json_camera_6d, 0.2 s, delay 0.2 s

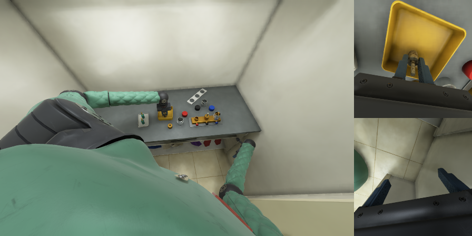R 573 326 1108, 0 56 83, 78 -52 35, 110. L -106 -34 1032, 0 56 83, 99 -10 7, 23. Base. Head 34 55. Camera 1678, 0 -56 -83
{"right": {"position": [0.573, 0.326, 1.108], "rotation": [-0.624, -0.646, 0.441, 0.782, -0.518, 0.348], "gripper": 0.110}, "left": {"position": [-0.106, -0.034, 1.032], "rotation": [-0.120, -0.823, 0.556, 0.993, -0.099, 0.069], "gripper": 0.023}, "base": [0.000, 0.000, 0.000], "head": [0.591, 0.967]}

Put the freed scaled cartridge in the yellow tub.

{"right": {"position": [0.573, 0.326, 1.108], "rotation": [-0.623, -0.646, 0.441, 0.782, -0.518, 0.348], "gripper": 0.110}, "left": {"position": [-0.106, -0.034, 1.031], "rotation": [-0.120, -0.821, 0.558, 0.993, -0.099, 0.069], "gripper": 0.045}, "base": [0.000, 0.000, 0.000], "head": [0.590, 0.967]}
